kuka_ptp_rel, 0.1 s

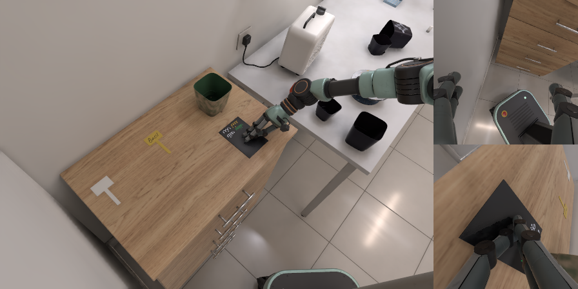R joints -23 49 55 135 -43 -85, 345 -566 860, 66 30 -69, 74 -11 67, 0, tips 0 18 140, 12 19 157, -12 23 158. L joints -36 17 107 57 -45 40, 303 194 869, 44 -52 -73, -57 -79 22, 126, tips 0 75 145, 12 -74 147, -12 -74 147. Torso joints 891. Camera 552 -9 1717, -8 -52 -85, -100 4 6

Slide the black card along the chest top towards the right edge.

R: PTP_REL {A1 0.09, A2 0.12, A3 -1.14, A4 0.71, A5 -0.86, A6 -0.94}
R: SET_thumb({thumb_x 0.0, thumb_y -0.5, thumb_z 1.3})
R: SET_middle({middle_x 0.0, middle_y -0.2, middle_z -1.2})
